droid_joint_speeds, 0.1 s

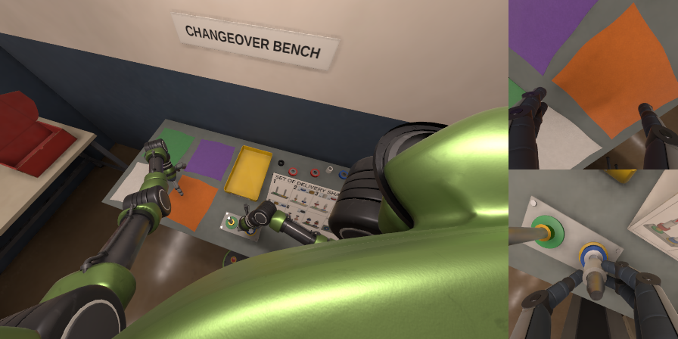R joints -35 -32 116 32 -61 120, 232 -57 101, 1 -2 -100, -10 -99 2, 22, tips 0 -20 145, 12 19 146, -12 19 146. L joints 0 39 36 0 -116 0, 599 220 123, 0 0 -100, -100 0 0, 126, tips 0 75 145, 12 -74 147, -12 -74 147. Torso joints 845. Base. Head -22 62. Camera 94 -25 981, 43 -17 -88, -37 -93 0

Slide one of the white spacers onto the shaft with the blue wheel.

[-0.04, 0.04, -0.22, 0.05, 0.17, -0.08, 0.94, 0.000, 0.000, 0.000, 0.000, 0.000, 0.000, 0.000, 0.000, 0.000, 0.00, 0.00, -0.01, 0.00, 0.00, 0.00, 0.00, 0.000, 0.000, 0.000, 0.000, 0.000, 0.000, 0.000, 0.000, 0.000, 0.000, 0.000, 0.000, 0.00, 0.00, 0.00]
